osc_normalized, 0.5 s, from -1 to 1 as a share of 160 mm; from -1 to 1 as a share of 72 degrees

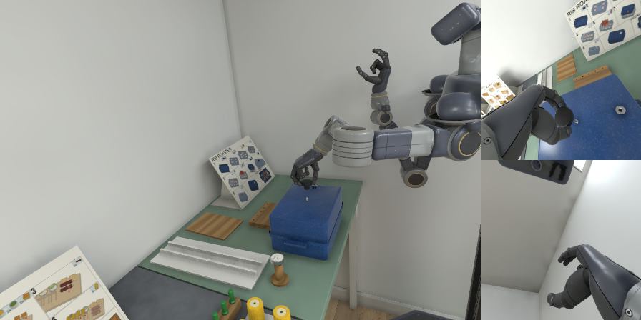R 336 -154 631, 66 13 74, -70 -26 67, 67, tips 15 6 124, 23 88 126, 6 88 125, -10 40 66, -22 39 60. L 510 150 229, 0 0 -100, -96 -29 0, 36, tips 15 -20 124, 24 -71 125, 6 -70 125, -10 -42 56, -22 -41 51. Base. Camera 186 1110 694, 50 -80 -33, -86 -49 -13

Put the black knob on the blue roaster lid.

[-0.001, 0.002, 0.000, 0.000, 0.000, 0.000, -0.40, 0.000, 0.000, 0.000, 0.000, 0.000, 0.000, 0.000, 0.000, 0.000, 0.000, 0.000, 0.000, 0.000, 0.000, 0.000, -0.002, 0.003, -0.080, 0.000, 0.000, 0.000, 0.56, 0.000, 0.000, 0.000, 0.000, 0.000, 0.000, 0.000, 0.000, 0.000, 0.000, 0.000, 0.000, 0.000, 0.000, 0.000, 0.000, 0.000, 0.000]
